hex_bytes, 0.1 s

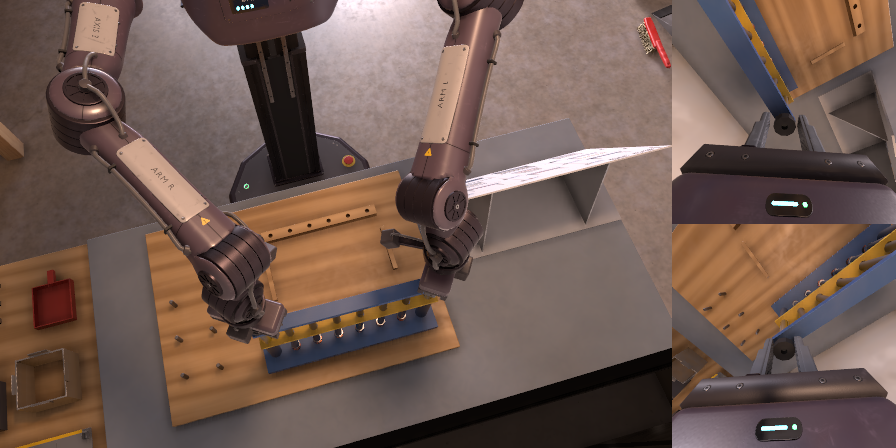R -166 947 211, 0 100 0, 95 0 -30, 29. L 141 946 291, 1 100 0, 33 -1 94, 40. Base. Camera 1216, -3 92 39, 100 3 0

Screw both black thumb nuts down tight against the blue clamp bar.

7FF80680380080080099B8027FB80B800800800987800800800
